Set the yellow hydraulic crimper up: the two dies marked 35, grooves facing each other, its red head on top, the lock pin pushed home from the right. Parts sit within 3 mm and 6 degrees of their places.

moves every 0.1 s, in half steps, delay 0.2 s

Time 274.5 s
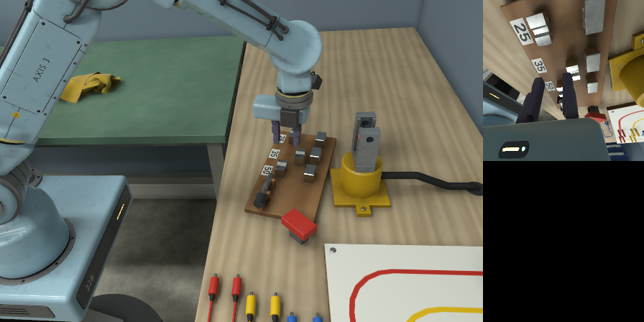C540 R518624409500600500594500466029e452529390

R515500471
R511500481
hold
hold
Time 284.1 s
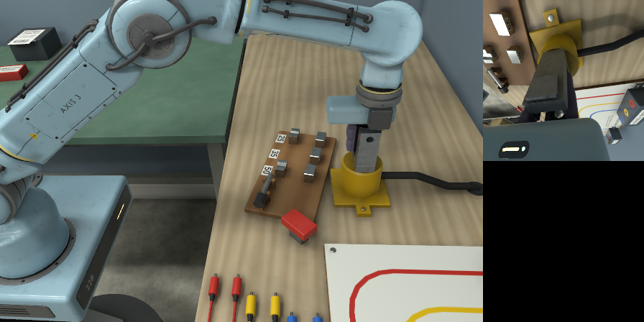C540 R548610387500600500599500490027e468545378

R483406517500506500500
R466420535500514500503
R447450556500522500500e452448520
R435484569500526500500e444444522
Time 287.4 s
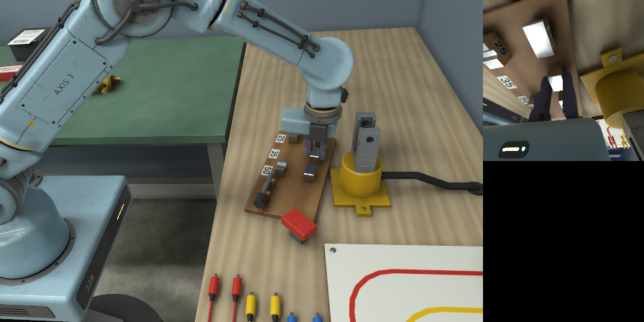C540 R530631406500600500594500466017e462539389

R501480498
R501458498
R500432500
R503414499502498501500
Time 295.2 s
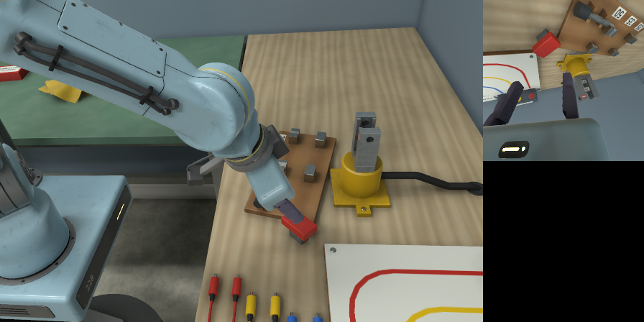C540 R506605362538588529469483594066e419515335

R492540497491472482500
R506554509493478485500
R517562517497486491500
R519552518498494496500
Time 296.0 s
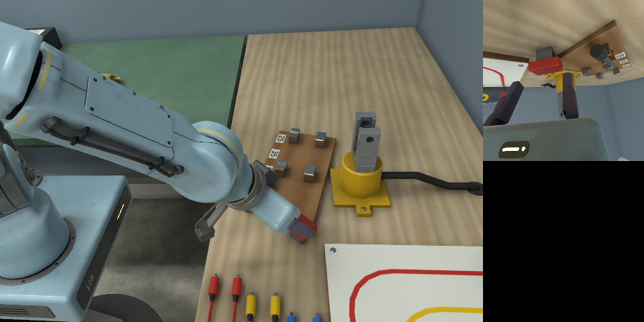C540 R506621363544583534439500579066e426524324

hold
R509514508500496500500
R519528515500494500500
R521530512
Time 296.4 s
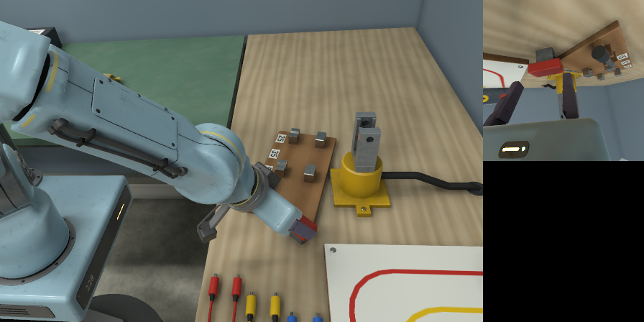C540 R506622363545583534439500579066e427525324

R515524510
R508514506
hold
hold
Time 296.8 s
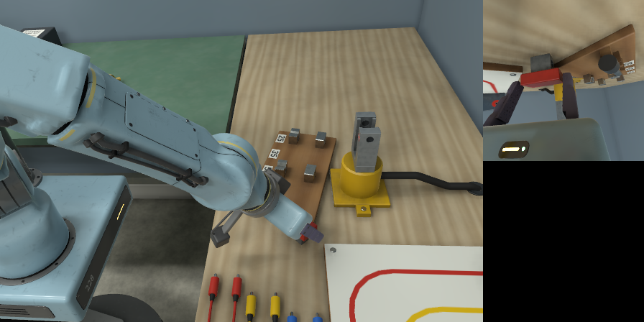C540 R510628366543583535437500577066e434529324

R500500500500500500460
R500500500500500500460
R500500500500500500460
R500500500500500500460
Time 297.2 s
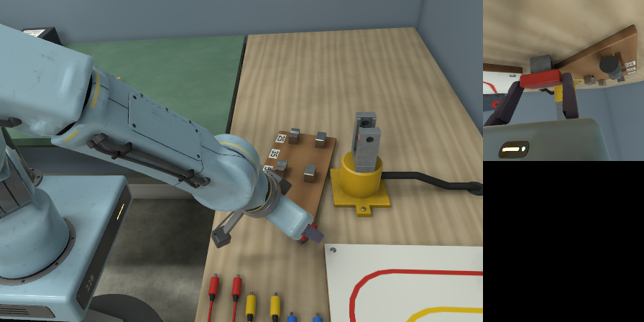C540 R510628366544583535437500577061e435529324

R500500500500500500490
R500500500500500500490
R500500500500500500490
hold
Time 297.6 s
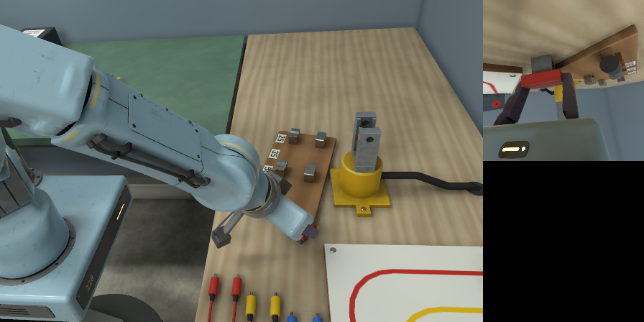C540 R510628366544583535437500577053e435529324

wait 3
R500480500
R500456500
R500432500502508501500
R501416498503518502500
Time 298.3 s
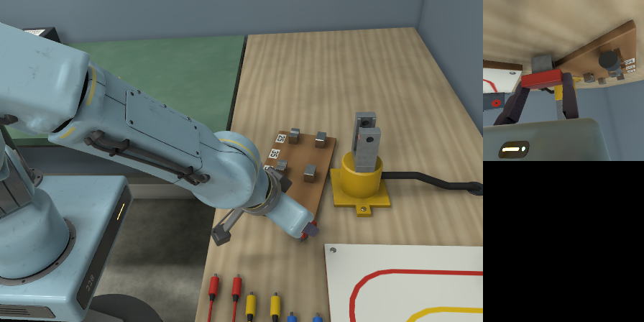C540 R510625366543583535437500578053e434528324

R504406501505524503500
R511404505507530505500
R525418517505532506500
R540430530505534503500
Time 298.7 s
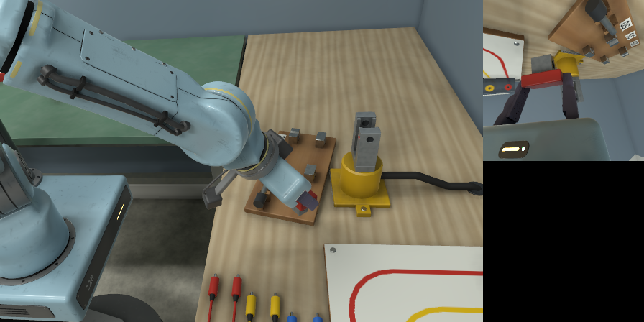C540 R511607366546583531449496586053e424519331

R555442540506534502500
R563450546506532502500e531496560
R565460550506530502500
R569466552506530502500
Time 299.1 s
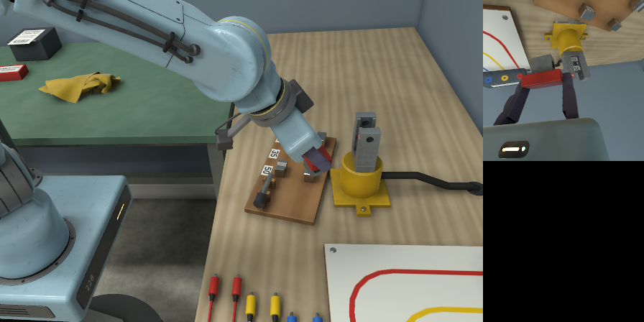C540 R520593373551583523472490596053e422513347

R570468553507530500500
R572470554508530498500
R569476552507528497500
R560490546506524499500
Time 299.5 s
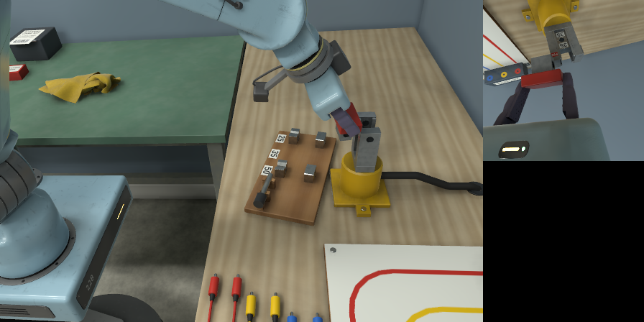C540 R536585384554583516495485599053e432515359

R538506529503516499500
R515518513501508498500
R503514502
hold
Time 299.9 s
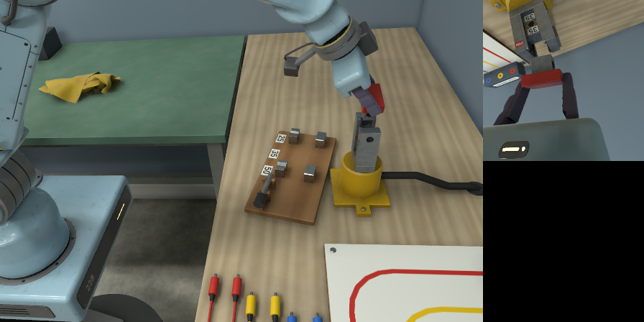C540 R546584392556582511509481598053e441519369

R498500499
hold
hold
R499500497
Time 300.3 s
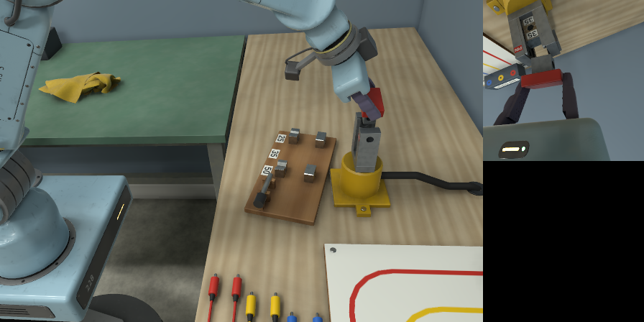C540 R547586393557581510510481598053e442520369

R498504496502500501500
R498508496
R499508494
R499506497497500501500
R498508499494500501500
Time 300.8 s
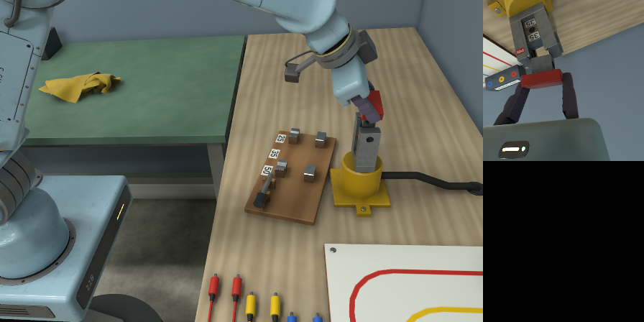C540 R547587392557582511510480597053e442520368

R499512502489500502500
R499514504482500502500
R498520506476500503500
R498522506479500502500
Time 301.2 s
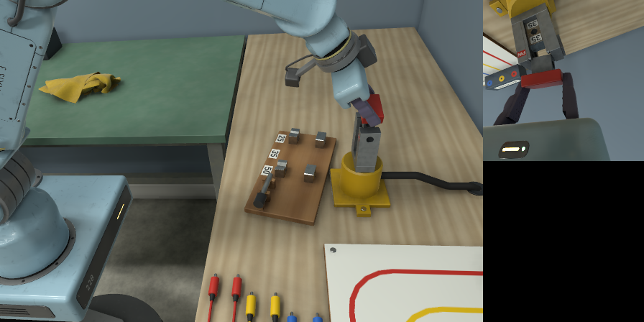C540 R547589392557582509509482598053e443520370

R499524504486500503500
R499522502
R497512501
R497504501
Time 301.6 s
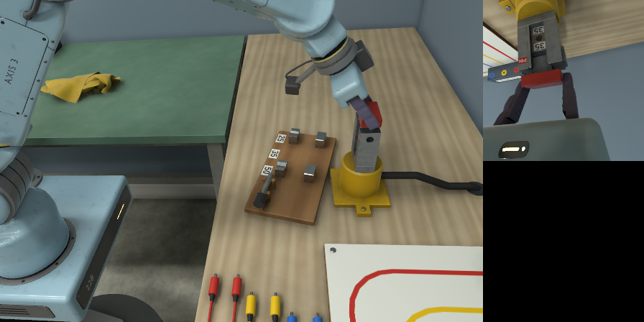C540 R547593393556583497509498600053e445522378

R499504502499502502500
hold
hold
R499504502501500503510
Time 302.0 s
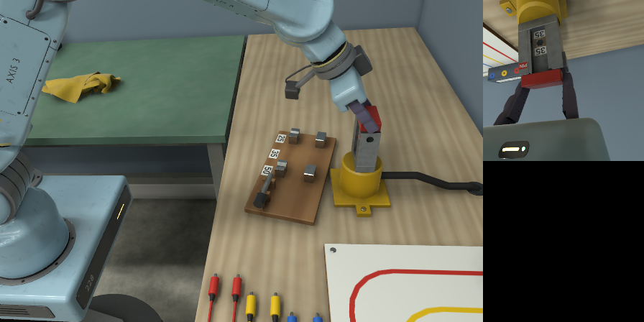C540 R547595393556583495510499600053e445522379

hold
hold
hold
hold
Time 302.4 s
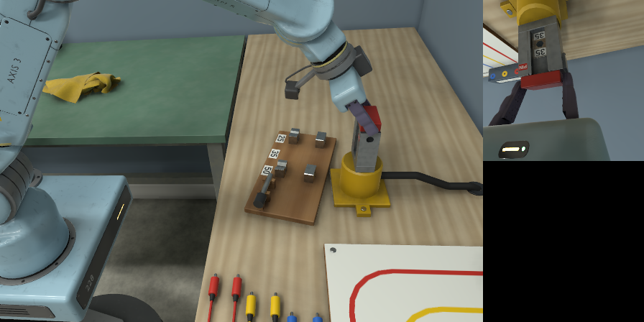C540 R547596393555583495510499600059e445522379

hold
R487482501
R473466503500498500500
R458468498493488503500
R451490490485478507468
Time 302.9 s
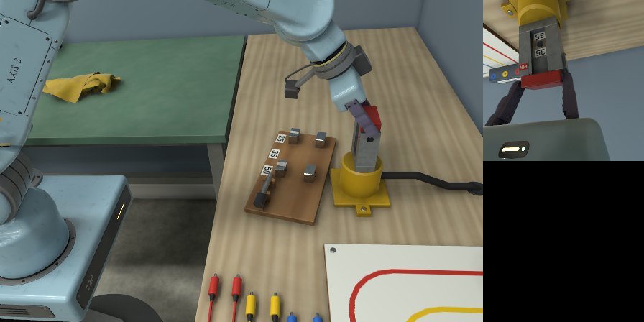C540 R546595394555584495510499600063e444521379

R449508486482472509500
R450518485480470511500
R454524483480470511500
R455524481480470511500
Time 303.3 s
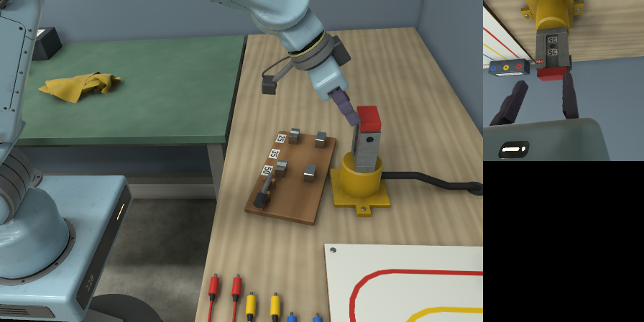C540 R536592392552585495496508600052e437516376

R454524483482468512500
R454524483482468512500
R454524483482468512500
R454524483482468512500
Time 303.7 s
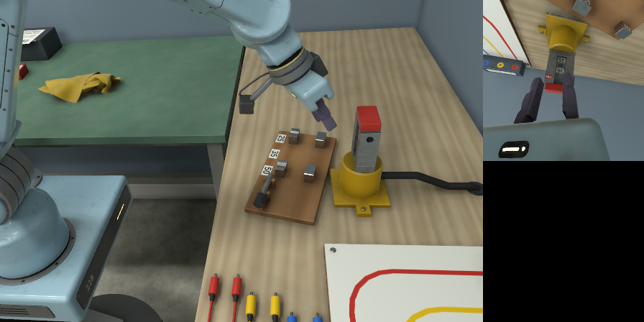C540 R526597388546589494472521594031e432514373

R454524483485468511500
R455524484485468511500
R454524483485466511500
R454524483486466513500
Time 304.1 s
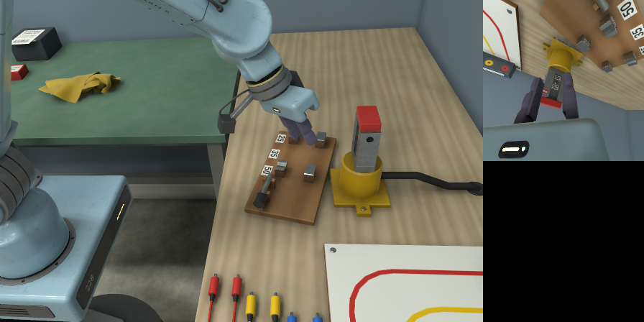C540 R516602385540591493448529580031e429512371

R454524483486468513500
R454526483486468513500
R455528484488466511500
R456534482489466512500
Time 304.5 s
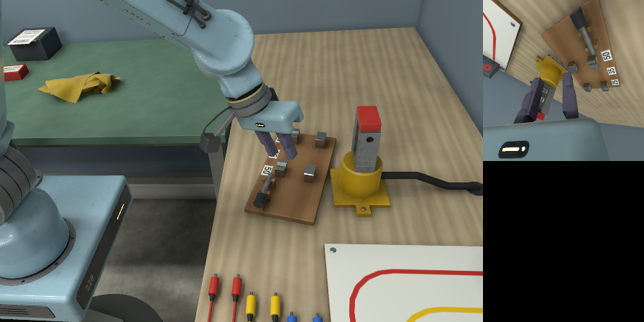C540 R505607381533594492427531561031e425511368

R460546484490470510500
R467556487492478509500
R482550495495486507500
R494538498
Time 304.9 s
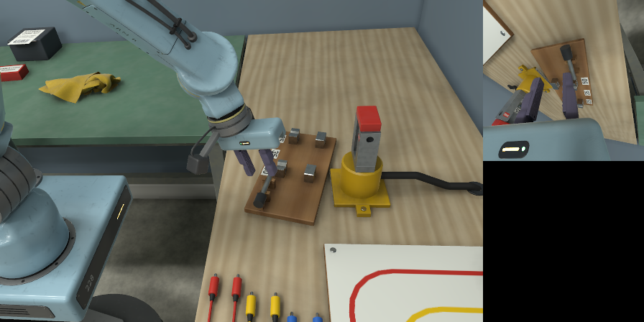C540 R496615377528596491412529539031e425510366

R498520499500500500500
hold
hold
hold
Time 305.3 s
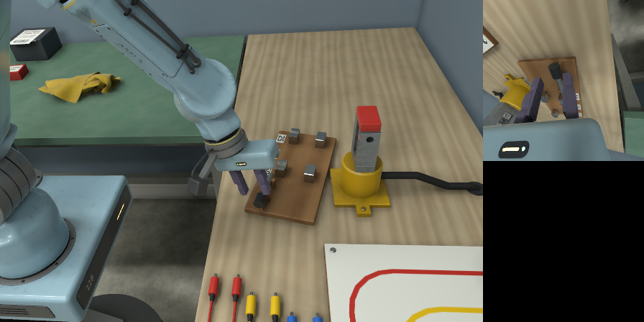C540 R494623376525596491409527532031e430513366

R508516498498502499500
R517532497498504499500
R517534497
R512524496e525514495
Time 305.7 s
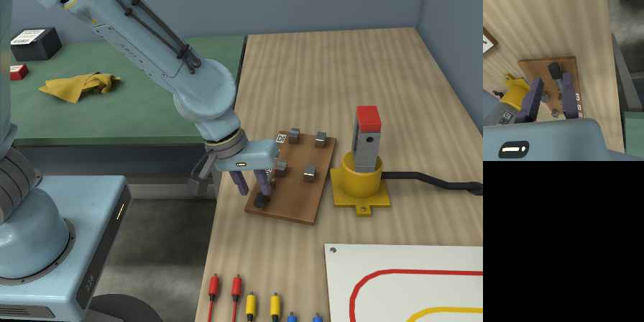C540 R494624377526596491410527533031e431513367

R507514497
hold
hold
R500500500500500500469
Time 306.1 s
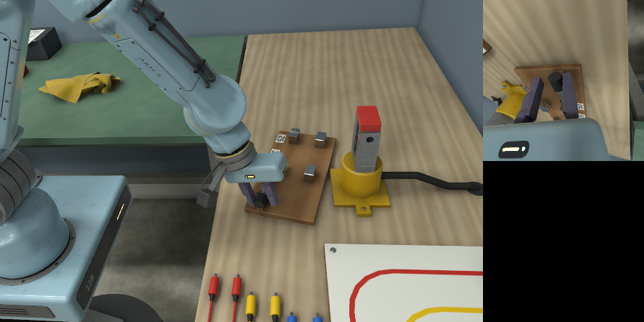C540 R497631376526596490410528534031e437516367

hold
hold
hold
hold
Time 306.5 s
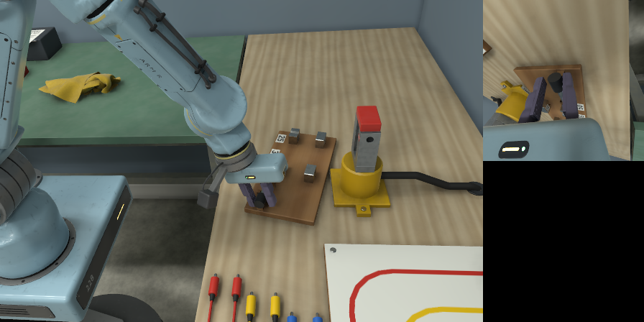C540 R497631376526596490410528534022e437516367

hold
hold
hold
R500478500
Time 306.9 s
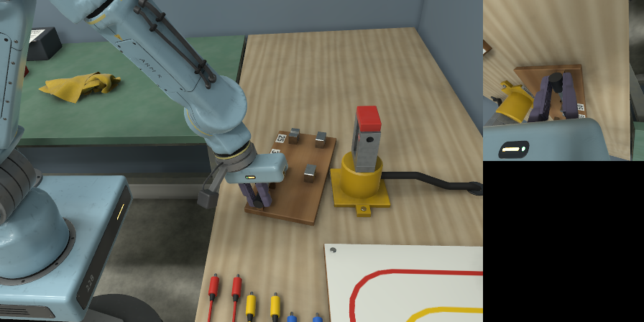C540 R497631376526596490410528534017e437516367

R504456498
R521438490501496498500
R545434480501492498500
R566442468500488500500
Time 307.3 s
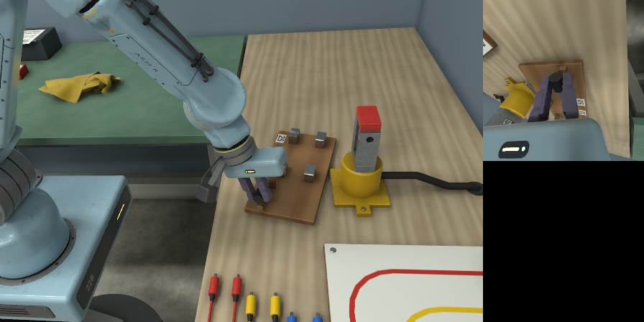C540 R497626376526596489410528534017e434515366

R582454462500486500500
R590466458501484498500
R593470457499484497500
R591472456499484497500
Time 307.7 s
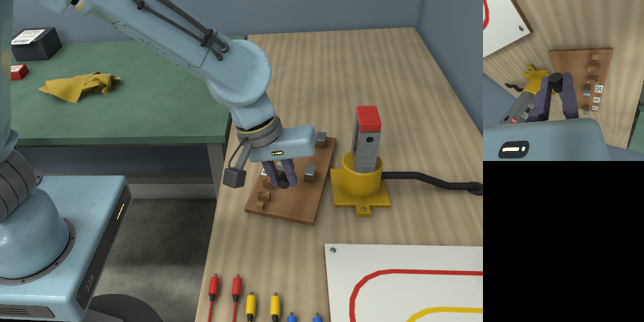C540 R508614371527596491408528528017e433515358

R592470459499484497500
R583472468499486497500
R571478481499488497500
R546486500
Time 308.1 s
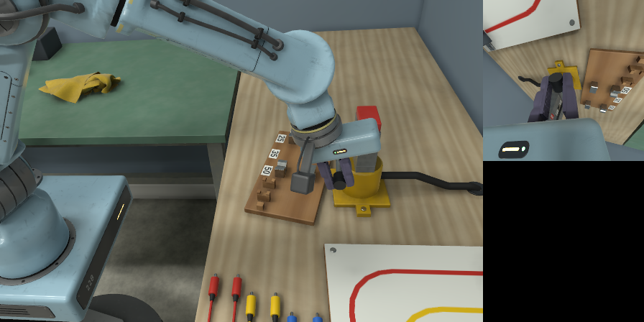C540 R530607360529596495406529515017e443523350

R521494515500496500500
R506496516
hold
R500500500
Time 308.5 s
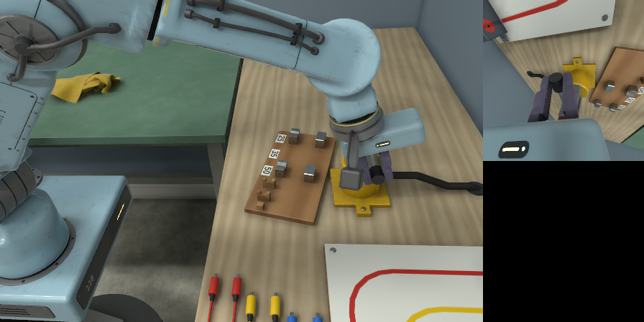C540 R541604359530595497405530509017e450529348

R500500500
hold
R502500504499500497500
R504500508
R505500511
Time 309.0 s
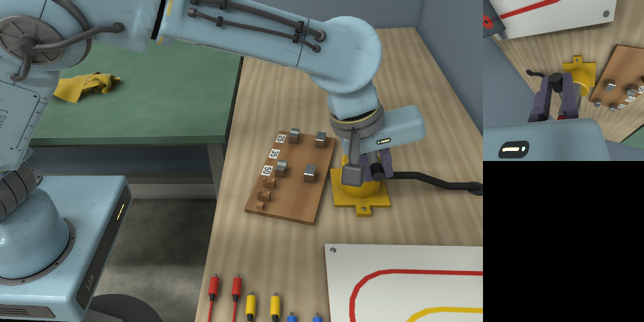C540 R541603360530595497405530509017e450529349

R504500512
R501500516
R501500516
R501500513
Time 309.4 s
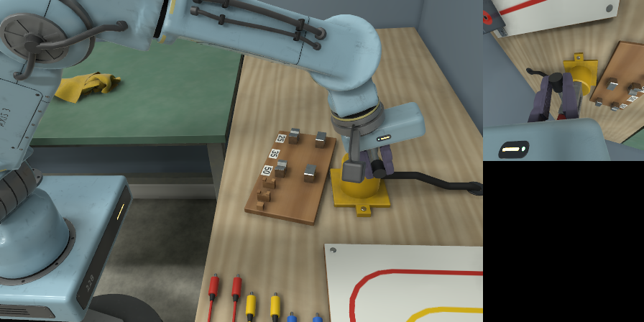C540 R542604362531595497405531509017e450529350

hold
hold
R500500517
R502500528
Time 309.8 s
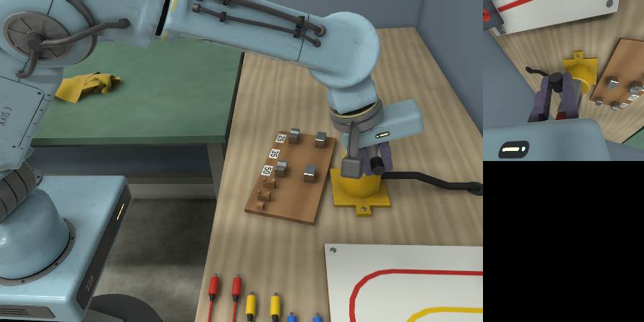C540 R542604363531595496405531509017e451529351

R504500539
R504500544
R504500544
R505500542
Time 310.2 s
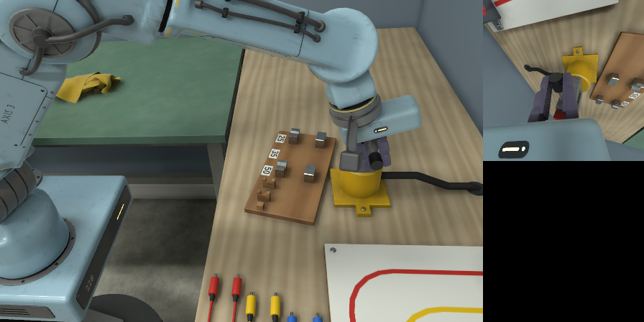C540 R542603367531595496405531509017e451529353

R504500539
R504500537
R502502528
R504502519
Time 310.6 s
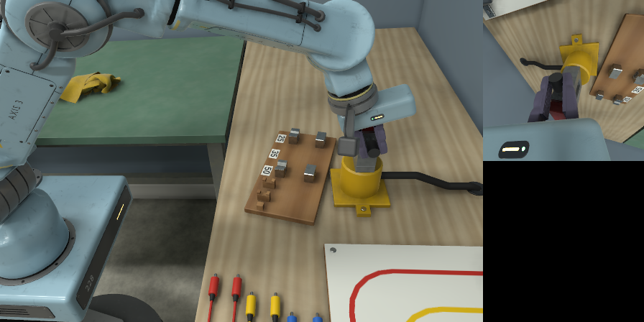C540 R543603373531595496405531509017e453529357

R503500514
hold
hold
R502500508
R501502503503498499511
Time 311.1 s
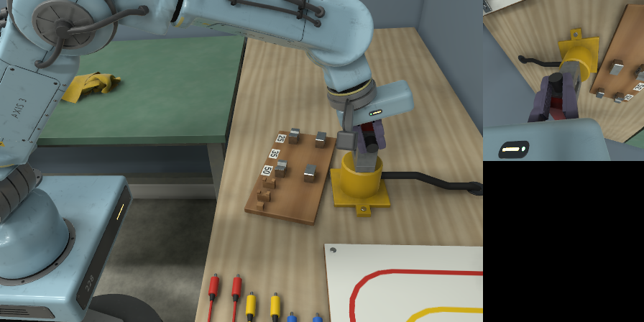C540 R543603376531595496405531509017e453529358

hold
hold
R502500501500500500500
R500496500
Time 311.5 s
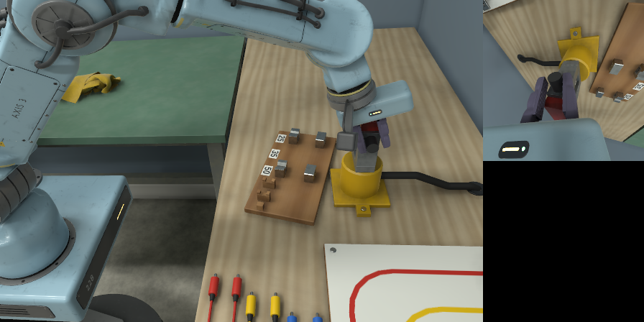C540 R543604377531595497405531509028e453529358

R493482500
R486466500
R475450490
R468442476
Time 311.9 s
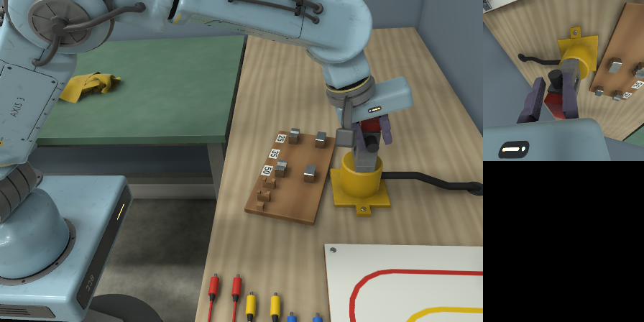C540 R543602376531595497405531509028e452529358

R466444465
R467454463
R477470470
R485482480
